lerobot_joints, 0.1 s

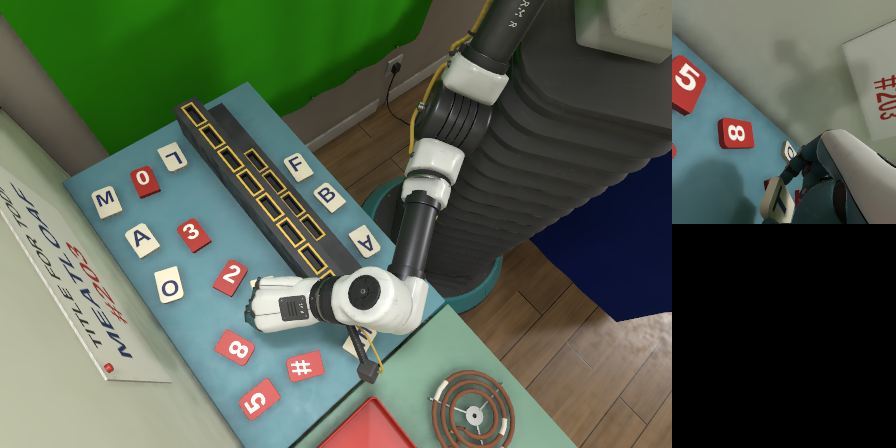R joints 24 10 60 -43 -80 56, 474 -454 68, -31 -33 -89, 49 -86 14, 22, tips 15 20 124, 15 71 125, 6 44 66, -9 40 59, -21 40 53. Torso joints 439. Base. Camera 594 -392 738, -39 3 -92, -19 98 11
{"j1.pos": 24.0, "j2.pos": 9.5, "j3.pos": 60.2, "j4.pos": -43.0, "j5.pos": -79.9, "j6.pos": 55.9, "grip.pos": 23, "thumb_x.pos": 14.8, "thumb_y.pos": 20.2, "thumb_z.pos": 124.2, "index_x.pos": 15.0, "index_y.pos": 71.2, "index_z.pos": 125.2, "middle_x.pos": 6.4, "middle_y.pos": 43.6, "middle_z.pos": 66.4, "ring_x.pos": -9.4, "ring_y.pos": 39.9, "ring_z.pos": 59.1, "little_x.pos": -21.1, "little_y.pos": 40.3, "little_z.pos": 53.4, "t1.pos": 439.3, "forward.pos": 0.0, "left.pos": 0.0, "turn_left.pos": 0.0}

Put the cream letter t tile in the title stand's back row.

{"j1.pos": 17.8, "j2.pos": 12.7, "j3.pos": 72.5, "j4.pos": -43.7, "j5.pos": -82.2, "j6.pos": 70.7, "grip.pos": 8, "thumb_x.pos": 14.8, "thumb_y.pos": 27.1, "thumb_z.pos": 123.2, "index_x.pos": 16.0, "index_y.pos": 64.2, "index_z.pos": 124.2, "middle_x.pos": 6.4, "middle_y.pos": 44.6, "middle_z.pos": 65.4, "ring_x.pos": -10.4, "ring_y.pos": 41.9, "ring_z.pos": 58.1, "little_x.pos": -20.9, "little_y.pos": 40.5, "little_z.pos": 53.5, "t1.pos": 439.3, "forward.pos": 0.0, "left.pos": 0.0, "turn_left.pos": 0.0}
